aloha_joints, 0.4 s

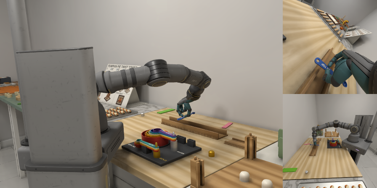R joints 83 78 65 61 -28 69 -88, 435 -338 57, 0 0 -100, 68 73 0, 3, tips 15 26 91, 16 46 92, 6 38 52. Torso joints 596. Base. Camera -932 -373 444, 97 17 -19, 16 -99 -6
[1.452, 1.369, 1.128, 1.061, -0.492, 1.206, -1.534, 0.04, 0.015, 0.026, 0.091, 0.016, 0.046, 0.092, 0.006, 0.038, 0.052, 0.596, 0.000, 0.000, 0.000]

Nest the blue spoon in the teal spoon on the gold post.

[1.660, 1.241, 1.185, 1.330, -0.477, 1.351, -1.701, 0.00, 0.016, 0.031, 0.089, 0.017, 0.041, 0.090, 0.006, 0.038, 0.052, 0.596, 0.000, 0.000, 0.000]
